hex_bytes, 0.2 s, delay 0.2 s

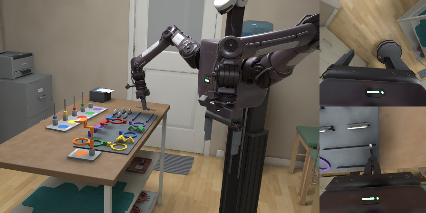R -60 611 2046, 22 98 -5, 22 0 98, 4. L 206 389 974, 0 100 0, -53 0 85, 110. Base. Camera 661, 1 28 96, 100 -5 0

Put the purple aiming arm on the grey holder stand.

A887DD6EE7DDA4C838FFF800800800800800800000800800800
